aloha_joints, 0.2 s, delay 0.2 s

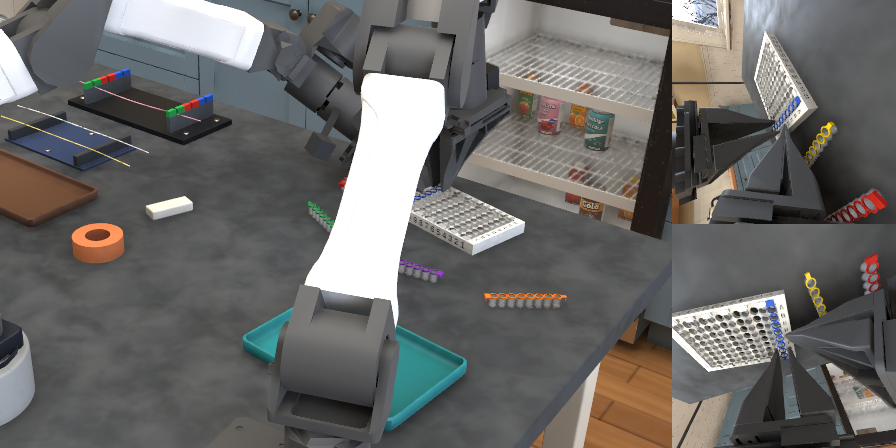R joints 13 56 42 71 97 33, 546 -180 27, 21 -7 -98, 34 94 1, 13. L joints 32 70 42 19 52 57, 531 -156 21, 17 -84 -52, -2 52 -85, 0. Camera -423 -554 510, 78 41 -47, 48 -88 4
[0.563, 1.217, 0.735, 0.337, 0.908, 0.995, 0.00, 0.235, 0.984, 0.730, 1.240, 1.686, 0.570, 0.17]

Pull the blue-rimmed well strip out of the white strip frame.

[0.564, 1.217, 0.736, 0.334, 0.907, 0.995, 0.00, 0.233, 0.985, 0.724, 1.248, 1.691, 0.571, 0.00]
